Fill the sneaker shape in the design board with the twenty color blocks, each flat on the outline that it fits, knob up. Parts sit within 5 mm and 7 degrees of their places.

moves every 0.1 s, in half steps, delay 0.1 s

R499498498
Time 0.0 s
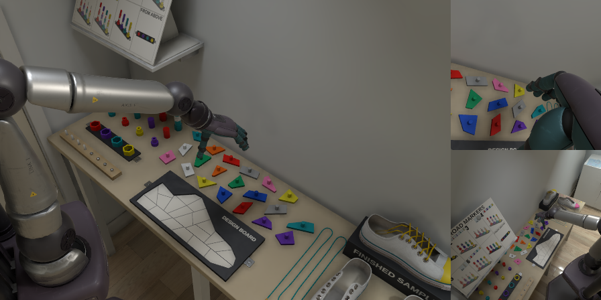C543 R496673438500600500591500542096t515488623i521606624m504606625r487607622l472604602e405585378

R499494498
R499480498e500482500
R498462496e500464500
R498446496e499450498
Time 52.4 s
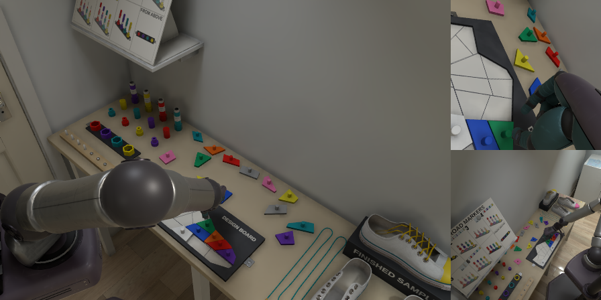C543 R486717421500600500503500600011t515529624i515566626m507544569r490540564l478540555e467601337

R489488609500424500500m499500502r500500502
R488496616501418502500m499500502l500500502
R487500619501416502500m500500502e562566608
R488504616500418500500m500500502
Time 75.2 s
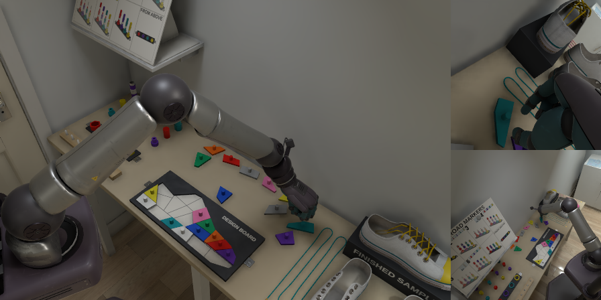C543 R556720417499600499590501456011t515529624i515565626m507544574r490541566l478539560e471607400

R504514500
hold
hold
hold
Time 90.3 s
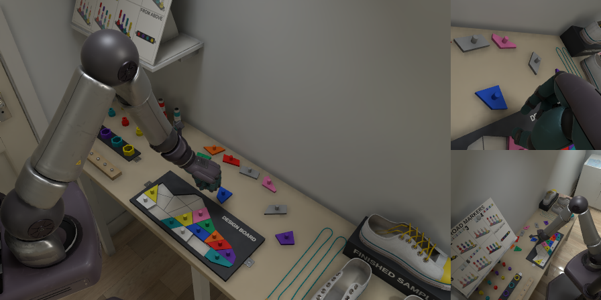C543 R489715441500600500600500496011t515529624i515565626m506544573r490540564l479539559e449585401

R607498605501504497500r500500501
R607502603499504498500
R595520593499504498500
R580538578502504499500
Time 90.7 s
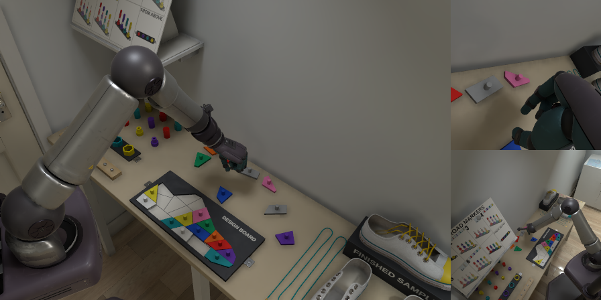C543 R509715461500600500600500493011t515529624i515565626m506544574r490540566l478539560e458596407

R554546553
R531542529
R513526512
hold
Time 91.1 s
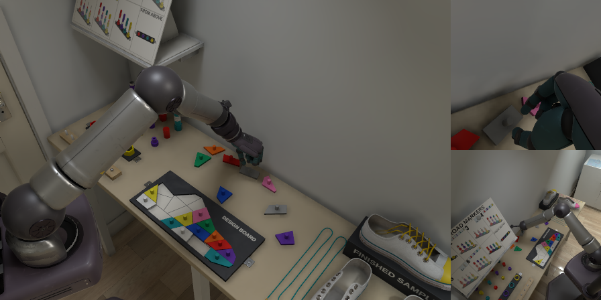C543 R521722472499600500600501491011t515529624i515565626m506544574r490540566l478539560e465610413

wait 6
R499498498
hold
hold
R499508498
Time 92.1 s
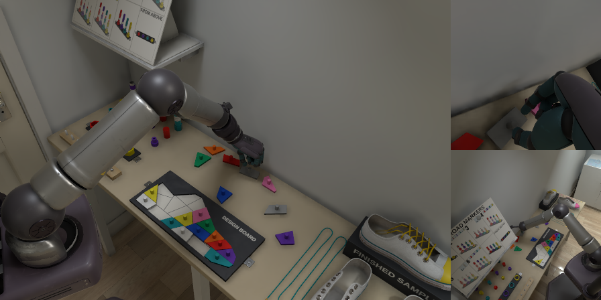C543 R521724473500600500600500491011t515529624i515565626m506544574r490540566l478539560e465612414

R499516498
R499526498
R499528498t500505500i501493500
R499524498
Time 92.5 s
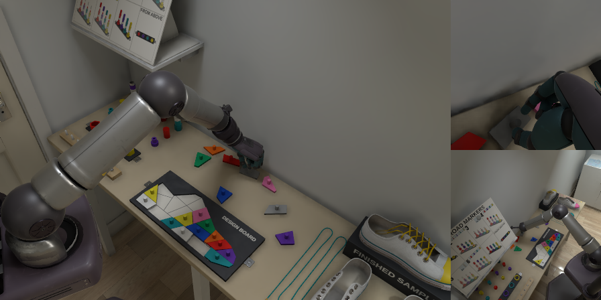C543 R522727473500600500600500491011t515529624i515565626m506544574r490540566l478539560e466613415

R499514498t500505500i501493500
R498506496t500504500i501493500
R498502496t500502500i500496500
Rt501504499i501494498
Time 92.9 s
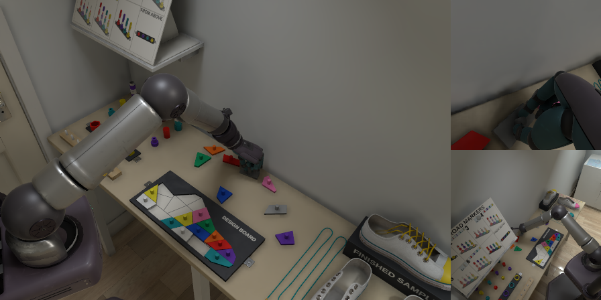C543 R522730473500600500600500491002t515534625i516558627m506544574r490540566l478539560e466616416

R499496498t501507497i501492496m501500497r500500497l501500497
R498476496
R497450495500498500500t500510497i501491497m500500497r500500497
R492428484500484500500m500500497r500500497l501500497
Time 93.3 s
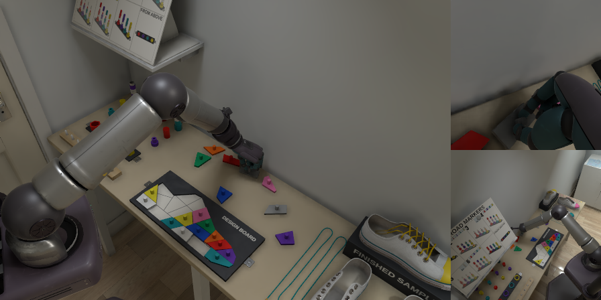C543 R521728473500600500600500492001t515534624i516556625m507544572r490540563l479539557e466615416

R485424470500468500500t501509499m500500497
R474444450500446500500t501508498m500500497r500500497
R466472434500430500500i502490497m500500497l500501498e484428434
R460492426500418500500e488438432
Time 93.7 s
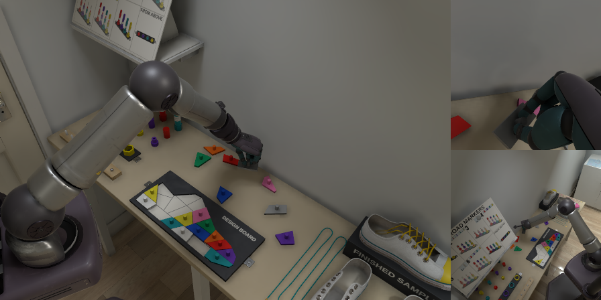C543 R518717467500600500599500515001t515534625i516557626m506544568r490540560l479539555e464603407

R455498422500412500500m500500497r500501498e503454418
R452500419501412502500e527474385
R451500417499412503500i501491497r500501499l500501499e541494360
R454500418501412502500e542508353
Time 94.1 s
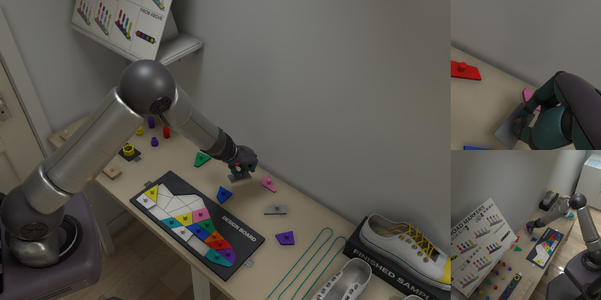C543 R511717454501600500577500564001t515534624i517556626m506544565r490541558l479540553e464594392

R457498421501410502500t502509498r499501499e531514363
R457498421501410502500e519516384
R457500421501410502500e511514407
R456498423503410501500e506512427
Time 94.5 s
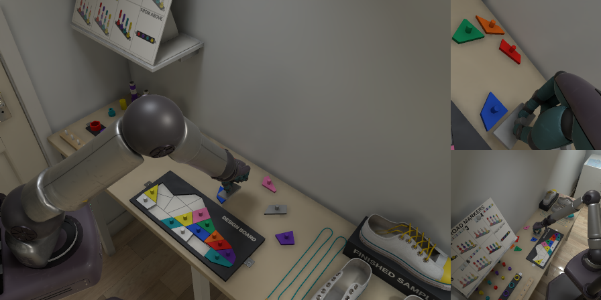C543 R502717439500600499531501595001t515534625i516556626m506544565r490541558l478541552e470595367

R458498423503410501500e503512445
R458498423503412501500
R460500422500412500500
R458498423500412500500
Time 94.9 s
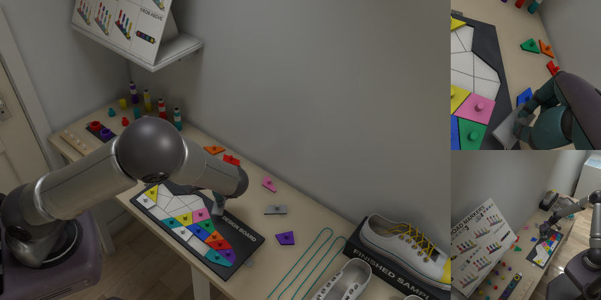C543 R494717425500600500476500597001t515534625i516556626m506544565r490541558l478541552e470597356

R459498424500410500500
R461498423501410502500
R462502425501412502500
R463518431500420500500
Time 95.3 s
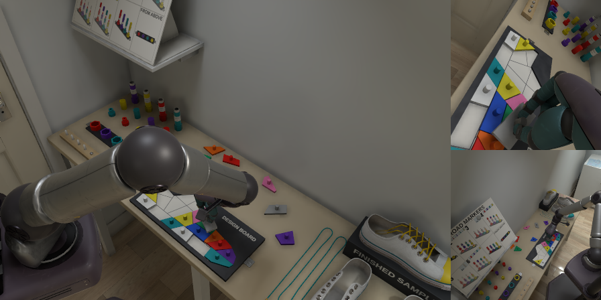C543 R487716413500600500433500574001t515534625i516556626m506544565r490541558l478541552e470598351

R468534442500430500500
R477546460500450500500
R488544477500470500500
R494530492
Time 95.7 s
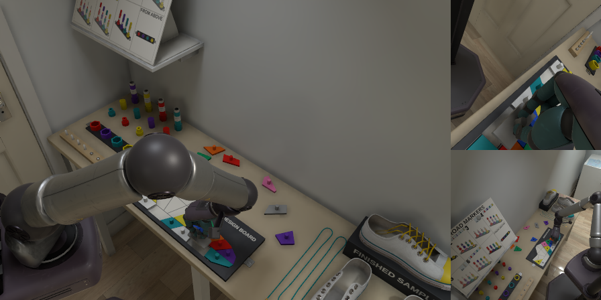C543 R481723401500600500407500536001t515534625i516556626m506544565r490541558l478541552e473602352

R497514499
hold
hold
hold
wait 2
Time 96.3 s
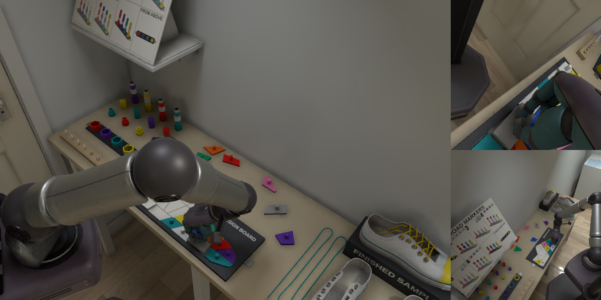C543 R481725401500600500406500533001t515534625i516556626m506544565r490541558l478541552e475605352

R498500501
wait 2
R497500499500504500500
R496502497500506500500
R496506497500506500500
R498510496e505506504
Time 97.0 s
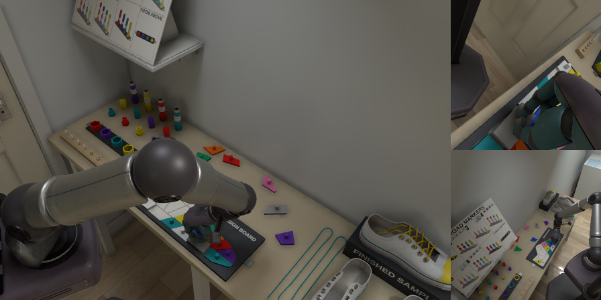C543 R480726401500600500406500535001t515534625i516556626m506544565r490541558l478541552e475605352

R499512498
R498512501t502507498i501494498r500501500
R498508501t500502499i500498499
Rt500499500i500501500r500499500
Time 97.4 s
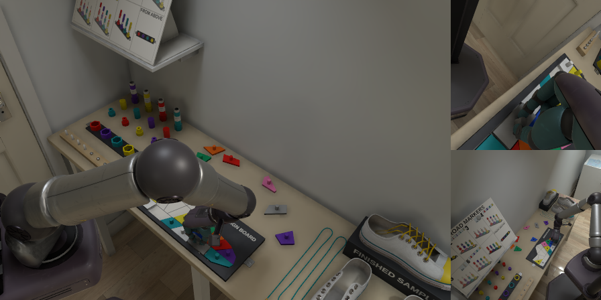C543 R480728401500600500407500536001t515534625i516557626m506544565r490542558l478541552e476606353

Rt500497500i500503500r500499500
R497496499t500495500i500505500
R497480499t500493499i499508499m500499503r500500503l500498502
R502460499t500497500i499506500m500498504r500499504l501497503
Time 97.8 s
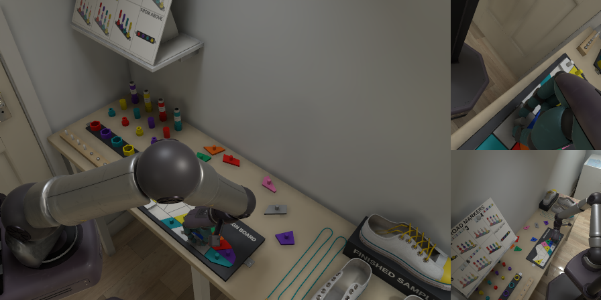C543 R480728401500600500407500536007t515530625i516560626m506544565r490541558l478541552e476606353

R519436502500510500500i499503500m500498505l500499505
R540426504500524500500t500502500m500500506
R573440507500544500500m500501504r500500502l500501503
R602466511500560500500m500501504r500500502
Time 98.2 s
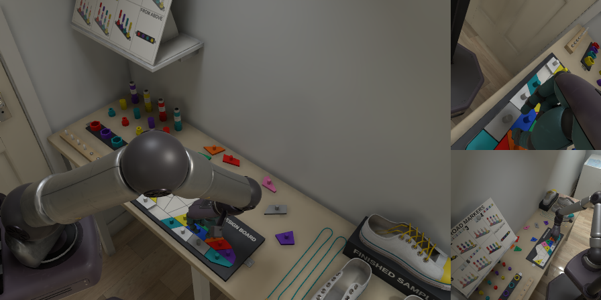C543 R485717401500600500410500544010t515528624i515565626m507542572r490540562l478539557e472600351

R625488512500572500500r500500502l501500502
R634498512500578500500r500500502
R637500513500582500500r500500502
R640500514500582500500r500500502
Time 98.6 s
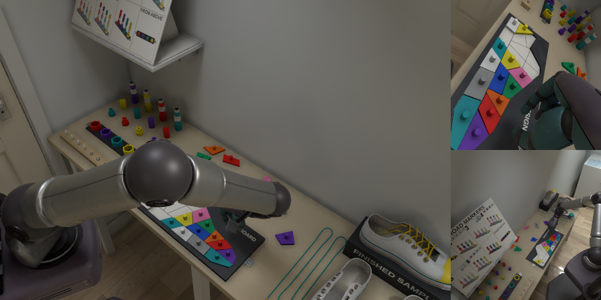C543 R504715403499600500433500574010t515529624i515565626m507543574r490540564l479539559e473603349

R640500514499582498500
R635506514499580498500
R621522512501572497500
R600542512501560497500
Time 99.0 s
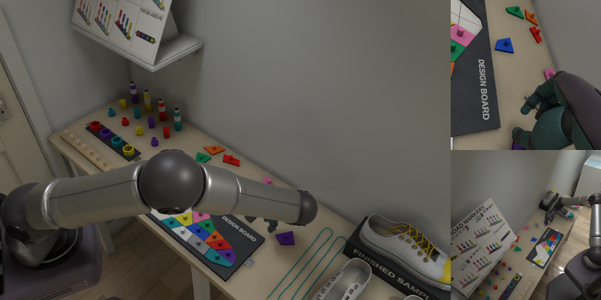C543 R533715406499600500484500599010t515529624i515565626m507543574r490540566l479539560e477609350

R567548508501540497500
R538544503499524498500
R514526502
R503512501
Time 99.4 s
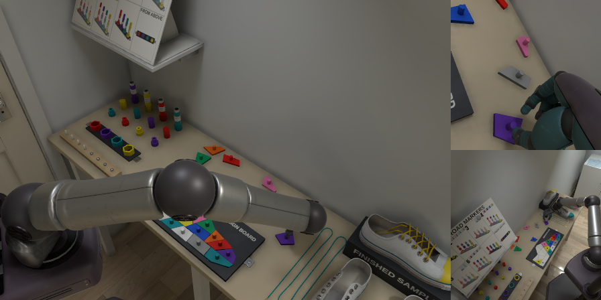C543 R544723407499600500508500600010t515529624i515565626m507543574r490540566l479539560e481617352

hold
hold
hold
R497498499500510500500
R497498499500520500500
